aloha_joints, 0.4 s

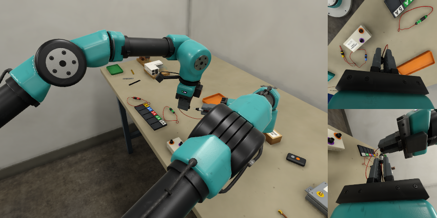R joints 9 68 42 63 102 -9, 757 -171 142, -20 98 -1, 23 5 97, 9. L joints -22 69 43 154 -83 131, 730 -98 153, -3 16 -99, 98 20 0, 11. Camera 165 -393 600, 67 45 -59, 54 -84 -4
[-0.388, 1.198, 0.745, 2.684, -1.447, 2.284, 0.11, 0.162, 1.192, 0.727, 1.103, 1.781, -0.155, 0.10]

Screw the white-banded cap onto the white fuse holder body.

[-0.391, 1.208, 0.727, 2.684, -1.456, 2.284, 0.00, 0.162, 1.191, 0.727, 1.103, 1.781, -0.155, 0.00]
